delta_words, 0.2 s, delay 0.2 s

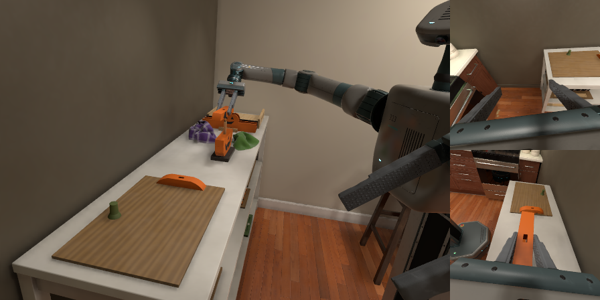R 10 270 1254, -22 65 -73, -96 0 29, 40. L 168 172 246, -79 62 5, 6 -1 100, 128. Base. Camera 1356, 2 34 94, 100 -6 0

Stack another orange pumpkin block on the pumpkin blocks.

R right 14 down 15 away 37 ccw 4 close 11 L right 0 B500500500
